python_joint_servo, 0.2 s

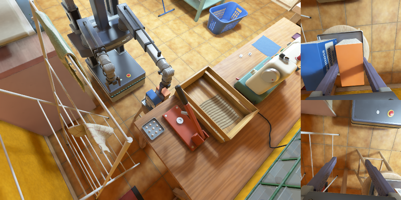R joints 8 3 9 0 -90 -8, 458 -227 607, 0 0 -100, 0 100 0, 80. L joints -9 133 133 0 -90 9, 708 67 607, 0 -1 -100, 0 100 -1, 58. Torso joints 356. Camera 1064 -424 1613, -31 32 -89, 61 79 6
right.servo_j([0.138, 0.003, 0.009, 0.000, -1.572, -0.138])
right.gripper.move(0.080)
left.servo_j([-0.153, 0.133, 0.133, 0.006, -1.572, 0.155])
left.gripper.move(0.058)
torso.move(0.356)

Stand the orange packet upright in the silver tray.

left.gripper.move(0.050)
torso.move(0.350)
